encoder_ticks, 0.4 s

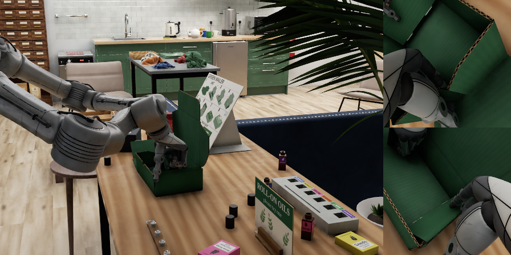R joints 50 50 -65 114 43 -64 46, 618 -140 72, -8 -5 -100, 86 49 -10, 71, tips 9 -9 133, 16 108 135, 7 47 80, -11 43 71. L joints 47 33 -53 92 61 -66 -37, 665 101 5, 21 22 -95, -5 98 21, 0, tips 18 -39 122, 21 -53 120, 7 -49 68, -11 -47 60. Torso joints 721. Base. Camera 330 -1430 571, 26 93 -26, 96 -27 -1
2613,2622,1312,3344,2538,1322,2573,71,9,-9,133,16,108,135,7,47,80,-11,43,71,2582,2428,1442,3091,2743,1292,1631,0,18,-39,122,21,-53,120,7,-49,68,-11,-47,60,721,0,0,2048

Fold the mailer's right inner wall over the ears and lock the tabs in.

2653,2662,1292,3308,2710,1420,2309,57,9,-10,133,15,99,137,7,47,80,-11,43,71,2577,2425,1439,3078,2743,1300,1622,0,21,-66,110,23,-38,111,7,-49,67,-11,-47,60,721,0,0,2048
